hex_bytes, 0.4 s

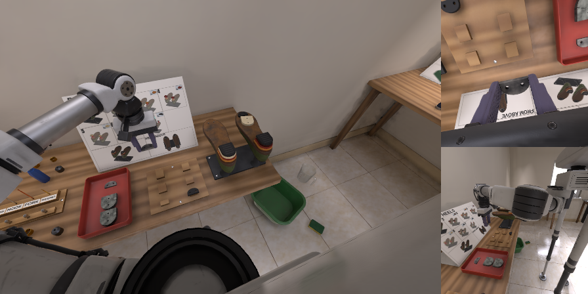R -251 446 382, 0 100 0, -94 0 -35, 41. Base. Camera 608, 0 76 65, 100 0 0

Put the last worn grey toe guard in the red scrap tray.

8CBC38985800800800B90800800800
